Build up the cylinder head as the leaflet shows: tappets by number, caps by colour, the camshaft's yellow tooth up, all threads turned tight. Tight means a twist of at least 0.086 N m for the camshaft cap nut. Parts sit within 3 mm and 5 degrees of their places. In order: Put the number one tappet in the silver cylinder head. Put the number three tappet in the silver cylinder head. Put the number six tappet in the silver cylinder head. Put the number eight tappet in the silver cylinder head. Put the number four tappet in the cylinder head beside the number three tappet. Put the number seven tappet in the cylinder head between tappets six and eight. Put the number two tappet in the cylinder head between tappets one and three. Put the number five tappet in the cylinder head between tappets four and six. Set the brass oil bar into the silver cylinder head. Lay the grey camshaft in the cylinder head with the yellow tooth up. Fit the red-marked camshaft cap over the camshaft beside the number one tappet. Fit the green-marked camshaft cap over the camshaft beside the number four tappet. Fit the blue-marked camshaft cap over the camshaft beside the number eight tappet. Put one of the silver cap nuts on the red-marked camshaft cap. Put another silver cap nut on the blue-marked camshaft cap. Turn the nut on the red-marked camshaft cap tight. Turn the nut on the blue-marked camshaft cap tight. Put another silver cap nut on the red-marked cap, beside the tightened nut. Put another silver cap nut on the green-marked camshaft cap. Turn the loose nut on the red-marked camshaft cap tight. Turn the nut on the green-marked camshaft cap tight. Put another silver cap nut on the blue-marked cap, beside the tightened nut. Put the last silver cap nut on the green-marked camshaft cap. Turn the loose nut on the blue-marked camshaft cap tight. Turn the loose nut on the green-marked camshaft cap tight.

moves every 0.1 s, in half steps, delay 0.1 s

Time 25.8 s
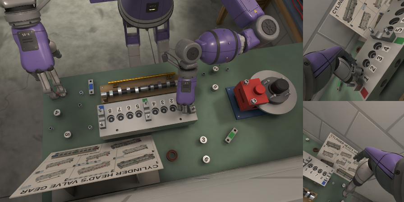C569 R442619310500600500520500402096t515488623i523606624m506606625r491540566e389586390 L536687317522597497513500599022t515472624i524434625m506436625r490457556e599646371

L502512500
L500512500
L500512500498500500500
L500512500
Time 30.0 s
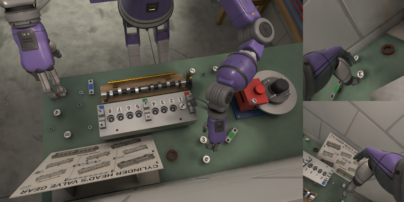C569 R442619310500600500520500402096t515488623i523606624m506606625r491540566e389586390 L560704287500600500480500598044t515483624i524424625m506424625r490460566e599652373

L498544500e493518504
L498532500
L500518500
hold
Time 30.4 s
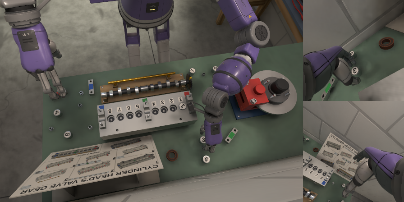C569 R442619310500600500520500402096t515488623i523606624m506606625r491540566e389586390 L560712286500600500480500598044t515483624i524424625m506424625r490460566e597655374

hold
L500500500
Lt500494500i500506500m500505500
Lt500488500i500511500m500511500
Lt500488500i500512500m500512500
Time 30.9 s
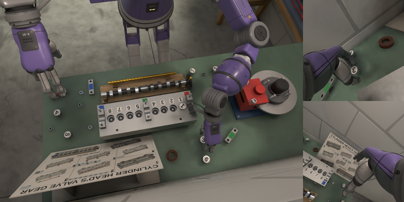C569 R442619310500600500520500402096t515488623i523606624m506606625r491540566e389586390 L560713287500600500480500598038t515480624i524427625m506426625r490460566e597656374

Lt500498500i500501500m500501500
Lt501493498i499503499m500502499r500499499
Lt502484495i499507497m500505497r500500497
Lt502481494i499510497m499509497
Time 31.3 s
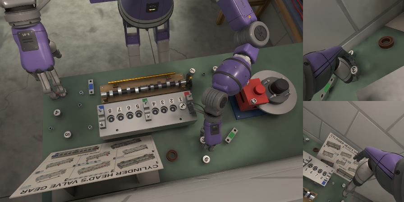C569 R442619310500600500520500402096t515488623i523606624m506606625r491540566e389586390 L560713287500600500480500598025t515472624i524433625m506433625r490460565e597656374

Lr500500497
Lt501482495i498511497m500509497r500500497
hold
Lr500500497
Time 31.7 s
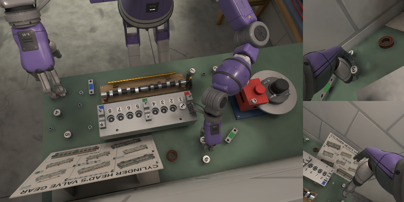C569 R442619310500600500520500402096t515488623i523606624m506606625r491540566e389586390 L560713287500600500480500598023t515471624i524433625m506434625r490460561e597656374

hold
Lr500499497
L500484500
L500456500
